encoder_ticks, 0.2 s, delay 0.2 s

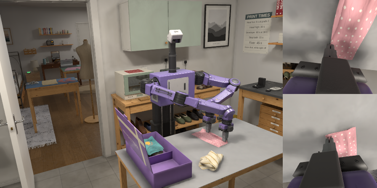R joints 80 -22 69 42 -58 -88 89, 488 150 23, 0 -5 -100, 3 -100 5, 2. L joints 74 57 74 132 -92 -85 107, 321 147 24, 0 -7 -100, 5 -100 7, 2. Torso joints 813. Base. Camera 1524 -966 786, -87 40 -27, 43 90 -5
2962,1800,2828,2523,1388,1043,3055,2,2887,2693,2895,3555,1006,1084,3271,2,813,0,0,2048

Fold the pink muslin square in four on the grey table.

2966,1813,2834,2547,1378,1077,3049,19,2891,2705,2892,3560,1008,1082,3265,20,813,0,0,2048
